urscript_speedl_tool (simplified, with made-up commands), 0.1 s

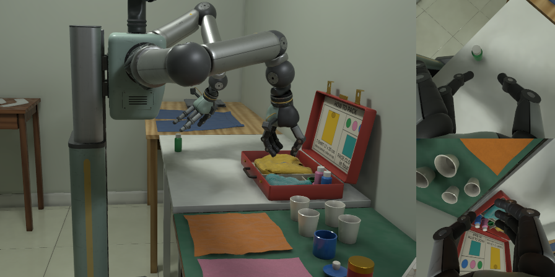R 230 337 1282, 16 96 25, -83 -1 56, 34, tips 0 -27 145, 23 25 147, 0 25 146, -23 25 147. L -45 403 1911, -39 84 37, 69 0 73, 44, tips 0 32 145, 23 -102 130, 0 -30 147, -23 -100 131. Base. Camera 1312, 1 24 97, 100 -3 0

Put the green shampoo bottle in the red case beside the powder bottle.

right: speedl(in_tool([0.000, 0.000, 0.000, 0.00, 0.00, 0.00]), a=5)
right: rq_move(185)
right: set_thumb([0.000, 0.000, 0.000])
right: set_index([0.000, 0.000, 0.000])
right: set_middle([0.000, 0.000, 0.000])
right: set_ring([0.000, 0.000, 0.000])
left: speedl(in_tool([0.059, -0.041, 0.087, 0.38, 0.08, -0.54]), a=5)
left: rq_move(165)
left: set_thumb([0.000, 0.000, 0.000])
left: set_index([0.000, 0.000, 0.000])
left: set_middle([0.000, 0.000, 0.000])
left: set_ring([0.000, 0.000, 0.000])
set_base([0.000, 0.000, 0.00])
